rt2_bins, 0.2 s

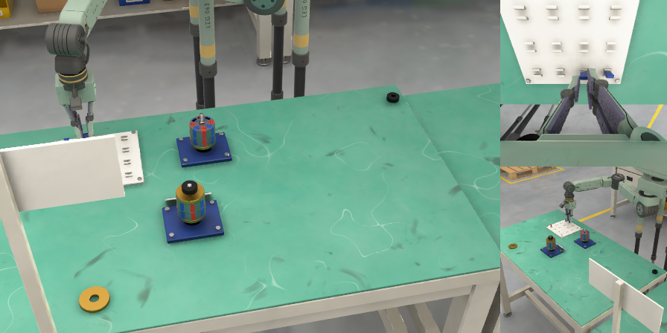R 473 -499 48, 0 0 -100, -2 -100 0, 12. Base. Camera 1831 -388 1088, -73 16 -67, 21 98 0

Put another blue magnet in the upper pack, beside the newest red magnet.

0 131 141 146 128 128 123 240 128 128 128
